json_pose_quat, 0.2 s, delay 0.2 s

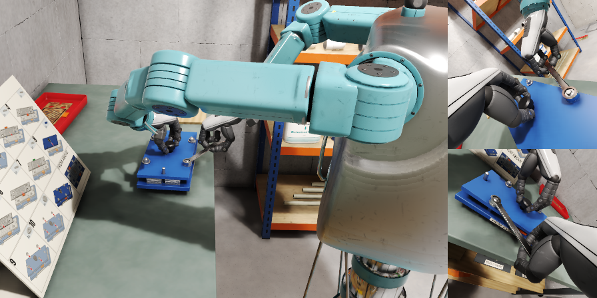R 474 -57 42, 1 0 -100, 97 26 0, 0, tips 17 42 106, 19 52 108, 7 45 63. L 565 27 73, 2 -27 -96, -5 96 -27, 20, tips 17 -30 124, 26 -65 126, 7 -66 125. Base. Camera -34 854 635, 41 -77 -49, -87 -49 5
{"right": {"position": [0.474, -0.057, 0.042], "rotation": [0.004, 0.610, 0.792, 0.000], "gripper": 0.000, "thumb": [0.017, 0.042, 0.106], "index": [0.019, 0.052, 0.108], "middle": [0.007, 0.045, 0.063]}, "left": {"position": [0.565, 0.027, 0.073], "rotation": [0.005, -0.028, 0.991, -0.134], "gripper": 0.020, "thumb": [0.017, -0.030, 0.124], "index": [0.026, -0.065, 0.126], "middle": [0.007, -0.066, 0.125]}, "base": [0.000, 0.000, 0.000]}

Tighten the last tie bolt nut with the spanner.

{"right": {"position": [0.448, -0.050, 0.040], "rotation": [0.002, 0.703, 0.711, -0.001], "thumb": [0.018, 0.048, 0.103], "index": [0.020, 0.045, 0.103]}, "left": {"position": [0.566, 0.023, 0.054], "rotation": [0.002, -0.027, 0.991, -0.132], "gripper": 0.005, "thumb": [0.020, -0.068, 0.106], "index": [0.021, -0.043, 0.117], "middle": [0.006, -0.047, 0.117]}}
